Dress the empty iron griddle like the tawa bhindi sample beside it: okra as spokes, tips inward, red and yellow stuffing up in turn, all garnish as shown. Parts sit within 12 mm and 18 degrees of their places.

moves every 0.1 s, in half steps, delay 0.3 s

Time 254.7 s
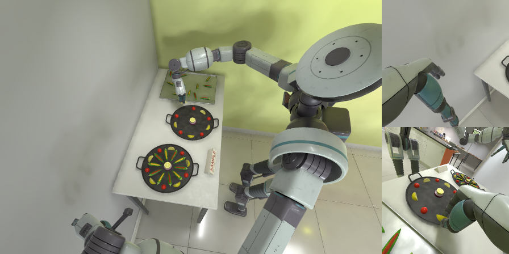C555 R494746485512599500510498401000t521545653i524572655m509554585e589670520 L422692275500600500592500461119t521513652i530370654m506370654e538690228

R500522473501480498500
R501514485
R499506496500496500500
hold
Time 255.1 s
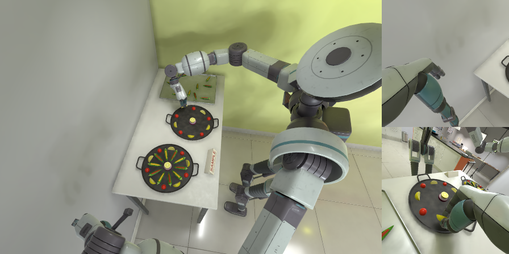C555 R495748477512599502533498406000t521545653i524572655m509554585e581670516 L422692275500600500592500461119t521513652i530370654m506370654e539690228

R502500501
R502502501
R500510500
R500522500
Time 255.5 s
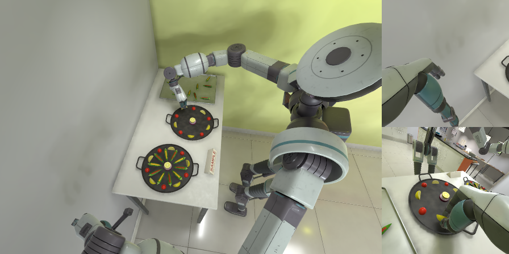C555 R494750476512599503536498407000t521545653i524572655m509554585e579671514 L422692275500600500592500461119t521513652i530370654m506370654e539690228

R500530500
R499530502
R497526501e495504496
R500522500
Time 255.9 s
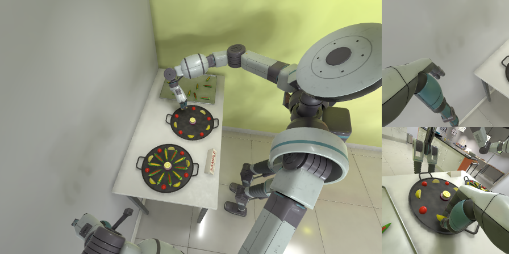C555 R495753476512599503536498407000t521545653i524572655m509554585e580672514 L422692275500600500592500461119t521513652i530370654m506370654e539690228

R501516498
R500508500
R500504500
hold
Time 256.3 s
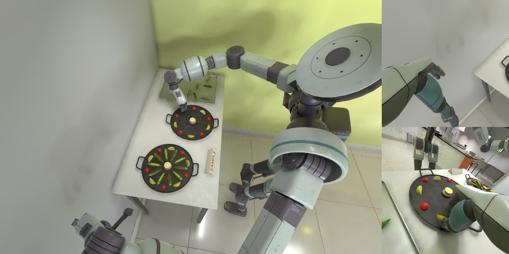C555 R495758476512599503536498407000t521545653i524572655m509554585e579674513 L422692275500600500592500461119t521513652i530370654m506370654e539690228

hold
Rt501503499i500497499
Rt500501500i500499500
Rt500500499i500501500
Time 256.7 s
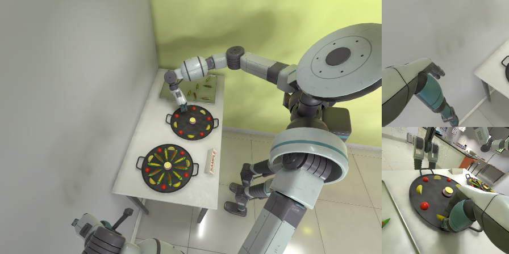C555 R495758476512599503536498407000t521544653i524571655m509554585e579675513 L422692275500600500592500461119t521513652i530370654m506370654e539690228

Rt500499500
Ri500502500
Rt500499500
Rt500497500i499504500
Rt500496500i499504500
Rt500496500
Rt500496501i500501500
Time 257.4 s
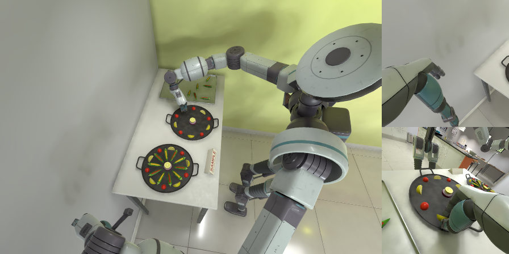C555 R495758476512599503536498407001t521543653i524573655m509554585e579675513 L422692275500600500592500461119t521513652i530370654m506370654e539690228

Rt500496501
R500492500
R500482500
R499466502t501500500m500500502
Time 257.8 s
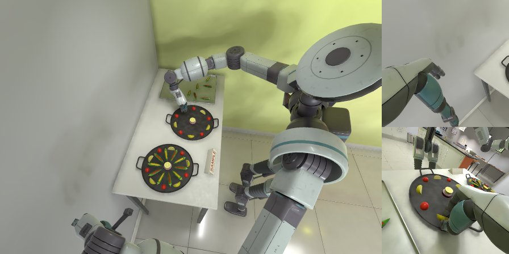C555 R495758476512599503536498407005t521540653i524577655m509554585e579675513 L422692275500600500592500461119t521513652i530370654m506370654e539690228

R500456500t500502500m500500503
R500456500m500501504
R500464500m500501504
R500480500
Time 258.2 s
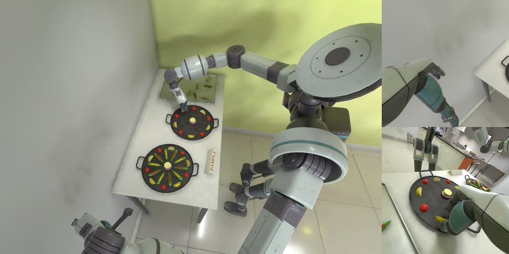C555 R495754476512599503536498407008t522538653i524577655m509554586e579673513 L422692275500600500592500461119t521513652i530370654m506370654e538690228

Rm499500503
hold
Rm500500502
hold
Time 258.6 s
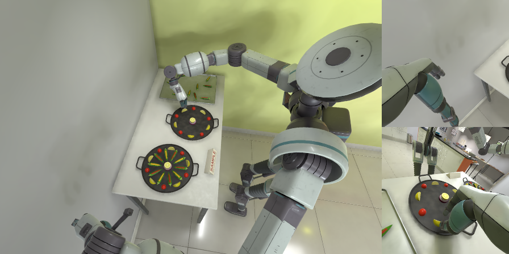C555 R495747476512599503536498407006t521539653i524577655m509555590e580671515 L422692275500600500592500461119t521513652i530370654m506370654e539690228

hold
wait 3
Re496480501
R501500498e491460501
Re487446502
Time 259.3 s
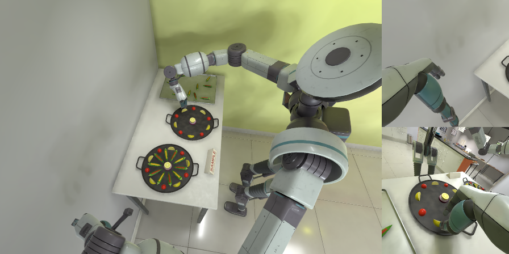C555 R495748476512599503536498407006t521539653i524577655m509555593e580671515 L422692275500600500592500461119t521513652i530370654m506370654e539690228

Re484446499
Re484446497
Re483446494
Re480448491
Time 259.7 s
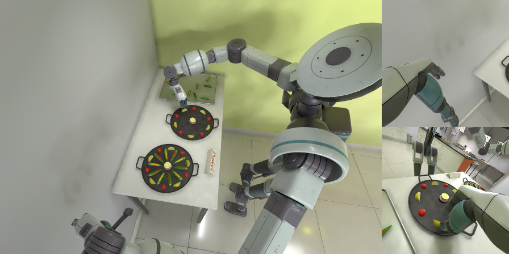C555 R495748476512599503536498407006t521539653i524577655m509555593e578664515 L422692275500600500592500461119t521513652i530370654m506370654e539690228

Re478448489
R498498499e479448487
Re478450484
Re476450482
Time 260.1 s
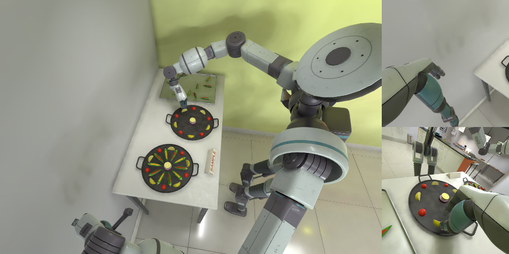C555 R495748476512599503536498407006t521539653i524577655m509555593e575653514 L422692275500600500592500461119t521513652i530370654m506370654e539690228

Re477452480
hold
hold
hold
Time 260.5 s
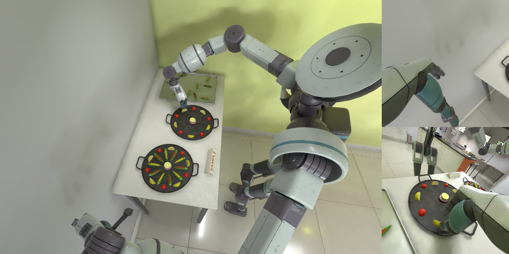C555 R495748476512599503536498407006t521539653i524577655m509555593e570642510 L422692275500600500592500461119t521513652i530370654m506370654e539690228

hold
hold
R496492511500504500500t500499500i500501500
R493484527499510502500t500496500i499504500e520512517
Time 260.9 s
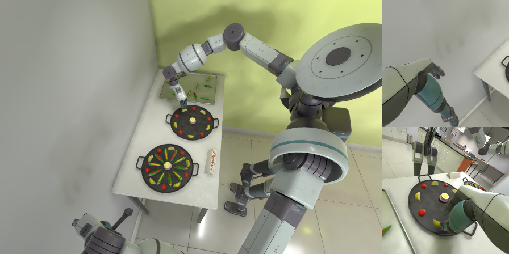C555 R495748476512599503536498407006t521539653i524577655m509555593e568639509 L422692275500600500592500461119t521513652i530370654m506370654e539690228

R488486551499518502500e537532529
R487496567499526504500t500497500e544550533
R485502577499532504500e548552533
R483498579501538504500i500501500e549546531
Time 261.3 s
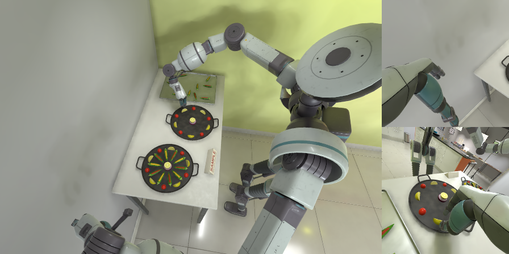C555 R493745479512599502531498405010t521537653i523579655m509555593e570640510 L422692275500600500592500461119t521513652i530370654m506370654e539690228

R485502573501540504500
R484500568500538506500
R485498565500538506500
R489502560500538506500
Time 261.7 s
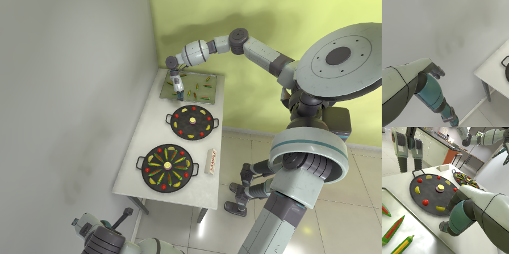C555 R490745495510600499508498400012t521535653i523581655m509555593e579650517 L422692275500600500592500461119t521513652i530370654m506370654e539690228

R487500559500538506500e534500517
R488500557502538507500e534504517
R488500555503538505500e538514519
R489500553503538505500e539512517
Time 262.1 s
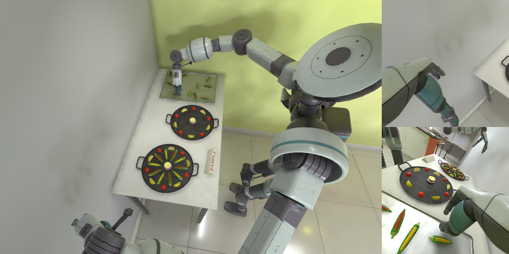C555 R486745508505600497480498402013t521535653i523581655m509555593e586653521 L422692275500600500592500461119t521513652i530370654m506370654e539690228

R489502553503538505500e535504516
R487496553502540507500e533494515
R490502551503540505500
R488500551504538506500
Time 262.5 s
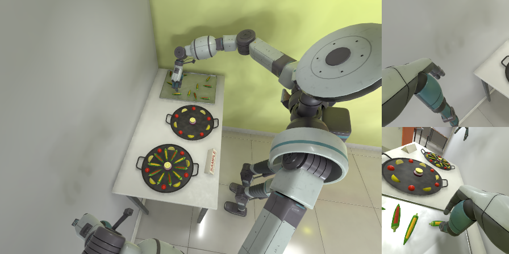C555 R484745519502600497455498411013t521535653i523581655m509555593e592655524 L422692275500600500592500461119t521513652i530370654m506370654e539691228

R488500551504538506500
R490502551504538506500
R488500551504538506500e518488508
R488500551505538504500e515484507
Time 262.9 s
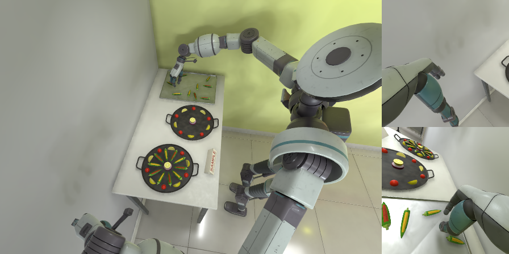C555 R481745530498600499432498427013t521535653i523581655m509555593e598654527 L422692275500600500592500461119t521513652i530370654m506370654e539690228

R489498553505538504500e511484506
R489502553505538504500e510484503
R484498556505538504500e500480500
R486502556506538502500e492480498
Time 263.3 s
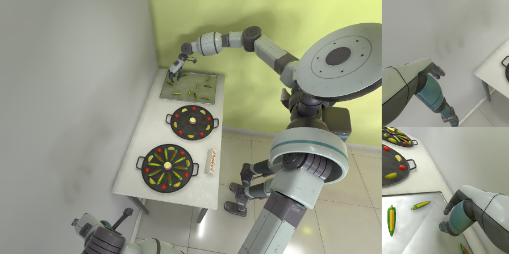C555 R478745541495600503414497449013t521535653i523581655m509555593e602652528 L422692275500600500592500461119t521513652i530370654m506370654e539690228

R486504556506538502500e487480496
R482498561506538502500e484484493
R485502565506538502500e480492491
R484504568506538500500e474498489
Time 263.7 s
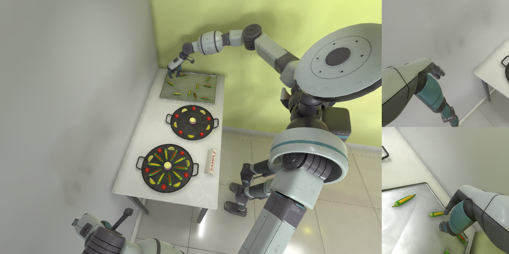C555 R475745553495600507404497474013t521535653i523581655m509555593e601649528 L422692275500600500592500461119t521513652i530370654m506370654e539691228

R480500574508538501500e466502487
R480504575506534500500e461512483
R481510565506526500500e462524481
R488522551504520499500
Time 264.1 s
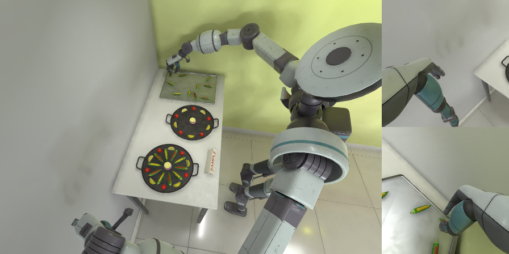C555 R471745567496599511400496501013t521535653i523581655m509555593e597647527 L422692275500600500592500461119t521513652i530370654m506370654e539690228

R493518527
hold
hold
hold
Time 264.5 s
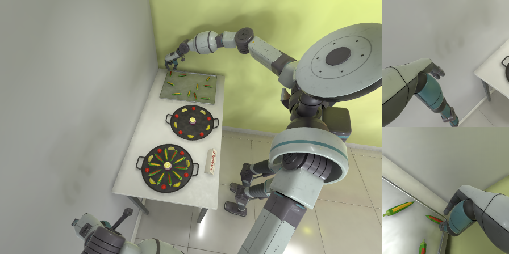C555 R468747580498599514402496519013t521535653i523581655m509555593e590652523 L422692275500600500592500461119t521513652i530370654m506370654e539690228

R496510499500498500500
R494518498500494500500
R496528499
R498528499500496500500
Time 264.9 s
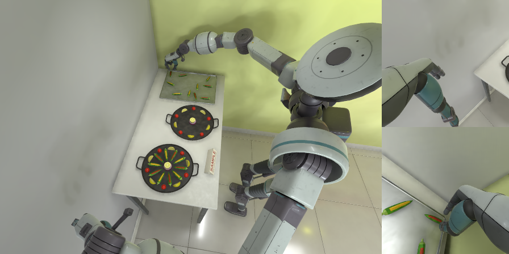C555 R468747580498599515402496519013t521535653i523581655m509555593e589653523 L422692275500600500592500461119t521513652i530370654m506370654e539690228

R498524499
R500520500500498500500
R500514500
R500512500
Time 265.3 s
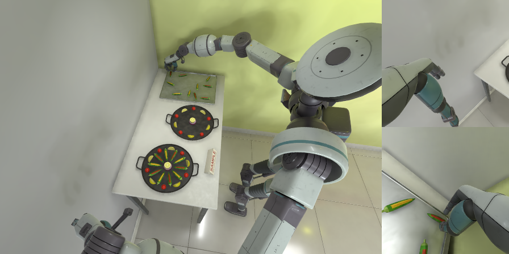C555 R467753580498599514401496515013t521535653i523581655m509555593e588658521 L422692275500600500592500461119t521513652i530370654m506370654e539690228

R504506499
R509502499
R513500500
R513500500
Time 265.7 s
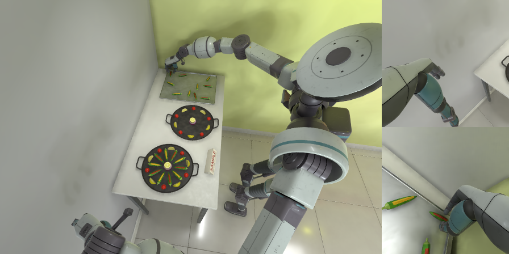C555 R467756580498599514401496515013t521535653i523581655m509555593e587661521 L422692275500600500592500461119t521513652i530370654m506370654e539690228

R509498499
R503500499
R494502500
R487504500
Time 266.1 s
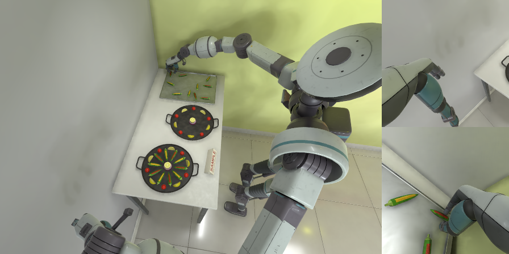C555 R469756579498599515401496515013t521535653i523581655m509555593e589660522 L422692275500600500592500461119t521513652i530370654m506370654e539690228

R485508499
R489510501
R496512501
R500510500
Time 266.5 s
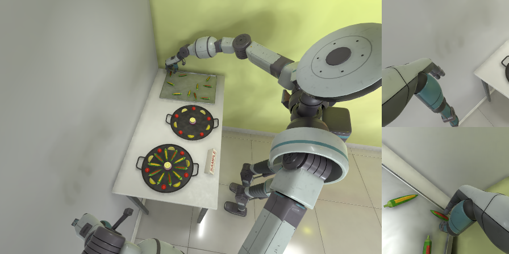C555 R468756579498599514401496515013t521535653i523581655m509555593e588661521 L422692275500600500592500461119t521513652i530370654m506370654e539690228

R500508500
R499504502
hold
hold
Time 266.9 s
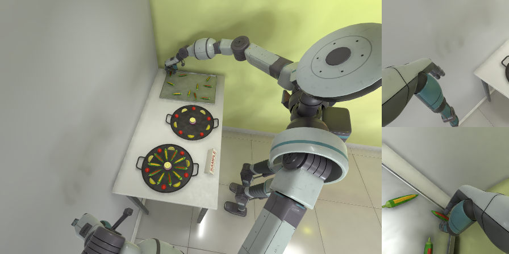C555 R467758579498599514401496515012t521535653i523581655m509555593e586663520 L422692275500600500592500461119t521513652i530370654m506370654e539690228

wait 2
Rt500504500i500497500
Rt500506500i500495500
hold
Rt501506500i501495500
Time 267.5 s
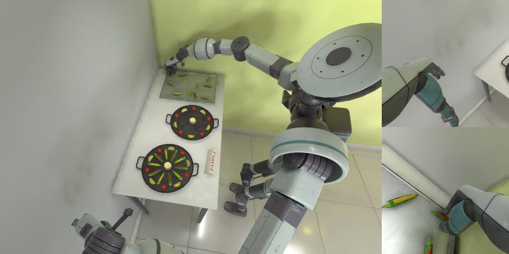C555 R467758579498599514401496515013t521535653i523581655m509555593e586663520 L422692275500600500592500461119t521513652i530370654m506370654e539690228

Rt501506500i501495500
Rt500506500i500497500
Rt500504499i500497499m500499499
Rt501504498m500499497
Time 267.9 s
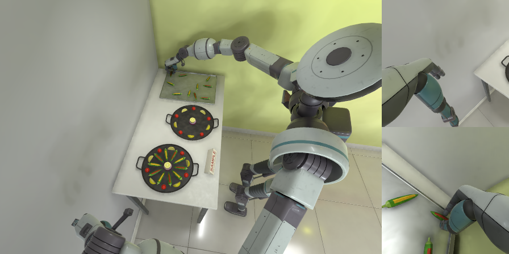C555 R467758579498599514401496515006t521540654i524576655m509555593e586663520 L422692275500600500592500461119t521513652i530370654m506370654e539690228

R500496500m500499496
R500480500m500500496e506474506
R502456492i501496499m500500497
R508436475
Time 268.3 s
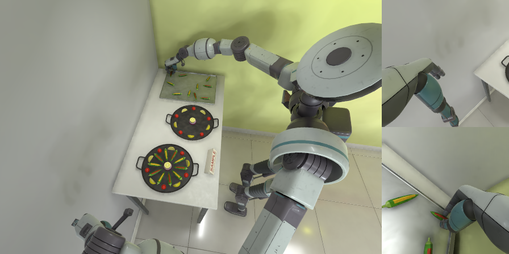C555 R467758579498599514401496515003t521541654i524575655m509554591e586663520 L422692275500600500592500461119t521513652i530370654m506370654e539690228

R519440447500498500500m500500498
R531460418500496500500e565434532
R538484397498494499500e576462531
R538496390498494499500e571480527
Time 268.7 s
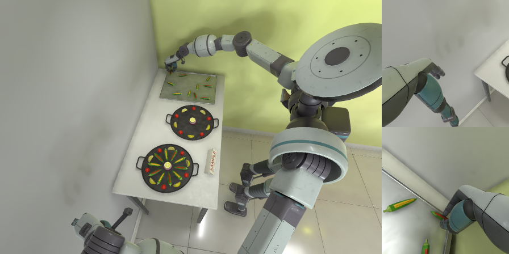C555 R467751577498599515401496515003t521542653i524575655m509554587e590655523 L422692275500600500592500461119t521513652i530370654m506370654e539690228

R536500390498492499500e566496524
R536500390500492500500e557498519
R538500390498492499500
R536498390498492499500
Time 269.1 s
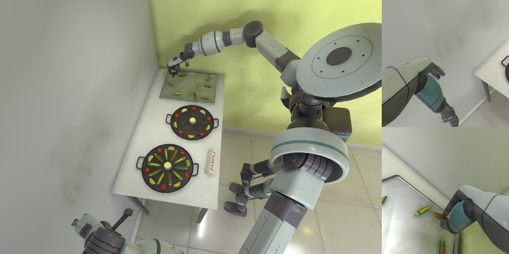C555 R475745558497599515401495511003t521541653i524575655m509554586e603644529 L422692275500600500592500460119t521513652i530370654m506370654e539690228

R538502390499492497500
R538502390499490497500
R537502392498490499500e525502506
R538502390498492499500e520502504
